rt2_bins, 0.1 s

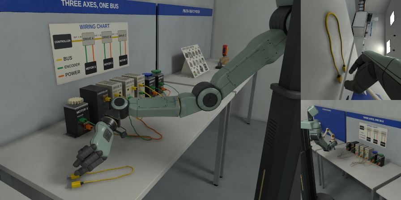R -105 775 47, -23 79 -57, -96 -28 0, 14, tips 20 33 149, 21 79 151, 8 52 90, -14 48 80. Base. Camera -804 575 521, 94 -6 -32, -6 -100 0

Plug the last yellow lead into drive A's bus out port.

0 130 130 122 128 128 128 225 128 128 128 128 128 128 128 128 128 128 128 128 128 128 128
